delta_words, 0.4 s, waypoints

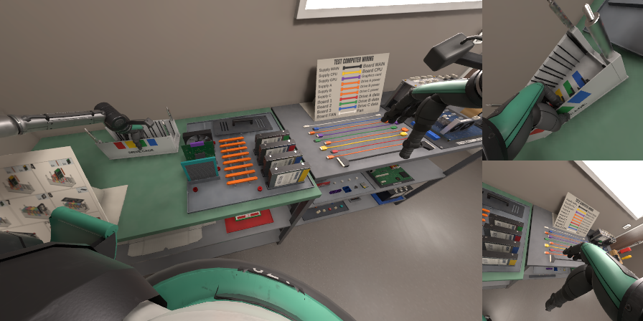R 336 233 267, -1 100 0, 28 1 96, 96, tips 15 -12 123, 21 106 124, 4 106 125, -13 107 122, -28 104 102. L -445 499 498, -18 97 -17, 15 -14 -98, 0, tips 16 -38 124, 22 -51 126, 5 -55 126, -12 -54 121, -27 -49 109. Base. Head 17 49. Camera 563, -1 77 64, 100 1 0

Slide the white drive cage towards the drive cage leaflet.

R right 2 near 2 tipaway 0 L right 5 up 8 near 11 tipaway 0t504465481i496525487m500513493r500504498l501501500 B500500500 E500499
